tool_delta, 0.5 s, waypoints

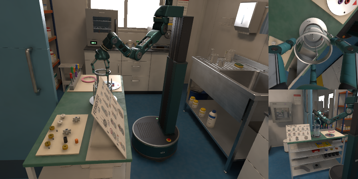R -203 411 1147, -1 100 1, 99 0 11, 106, tips 0 -62 153, 53 31 153, -52 30 153. Base. Camera 655, 2 43 90, 100 -5 0

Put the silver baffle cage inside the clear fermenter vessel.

R500500575501500500485t500517500i478487498m523487498
